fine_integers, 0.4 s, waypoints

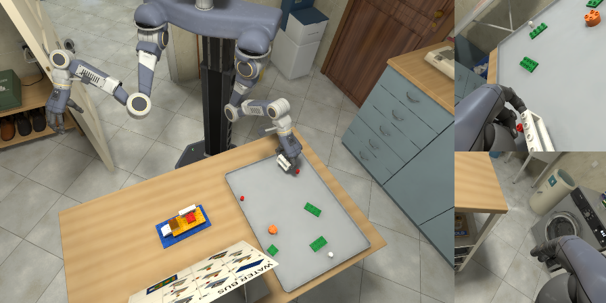R 471 -400 1041, 0 0 -100, 100 0 0, 96, tips 15 -12 123, 21 106 124, 4 106 125, -13 107 122, -28 104 102. L 255 448 932, -1 1 -100, -55 -83 0, 37, tips 15 -11 117, 15 -83 118, 7 -44 64, -10 -41 57, -21 -41 52. Base. Camera 912 404 1845, -55 -18 -82, -36 93 4
47054,-40023,104102,-22204,-22207,54,9600,1496,-1203,12307,2111,10563,12425,395,10632,12533,-1254,10667,12163,-2815,10435,10223,25458,44850,93211,-30023,9068,139,3704,1500,-1127,11659,1507,-8310,11808,660,-4351,6437,-955,-4110,5743,-2144,-4084,5223,0,0,0

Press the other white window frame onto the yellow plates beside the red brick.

47041,-39983,104127,-22208,-22210,72,9600,1492,-1201,12307,2112,10563,12425,393,10632,12533,-1256,10666,12163,-2816,10434,10224,32268,40503,93878,-28289,13621,82,2252,1734,-3921,10982,1871,-5378,10986,660,-4451,6237,-961,-4139,5702,-2114,-4099,5184,-4,8,0
